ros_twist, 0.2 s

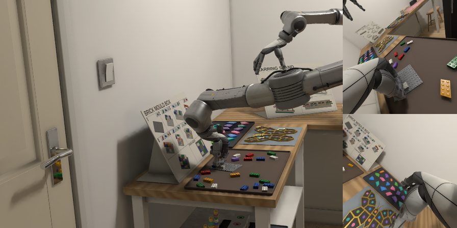R 523 -422 297, 0 0 -100, 100 0 0, 104, tips 9 -10 133, 25 112 135, 7 113 135, -11 113 131. L 697 73 18, 0 0 -100, 40 92 0, 0, tips 19 -46 120, 20 -56 122, 7 -47 73, -11 -44 64. Camera 469 1637 528, 24 -95 -19, -97 -23 -6

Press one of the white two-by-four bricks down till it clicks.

right_twist: {linear: {x: 0.000, y: 0.000, z: 0.000}, angular: {x: 0.00, y: 0.00, z: 0.00}}
right_gripper: {position: 0.104}
right_thumb: {thumb_x: 0.000, thumb_y: 0.000, thumb_z: 0.000}
right_index: {index_x: 0.000, index_y: 0.000, index_z: 0.000}
right_middle: {middle_x: 0.000, middle_y: 0.000, middle_z: 0.000}
right_ring: {ring_x: 0.000, ring_y: 0.000, ring_z: 0.000}
left_twist: {linear: {x: 0.001, y: 0.000, z: -0.002}, angular: {x: 0.00, y: 0.00, z: 0.00}}
left_gripper: {position: 0.000}
left_thumb: {thumb_x: 0.000, thumb_y: -0.014, thumb_z: -0.008}
left_index: {index_x: 0.000, index_y: 0.005, index_z: -0.005}
left_middle: {middle_x: 0.000, middle_y: 0.000, middle_z: -0.005}
left_ring: {ring_x: 0.000, ring_y: -0.001, ring_z: -0.009}
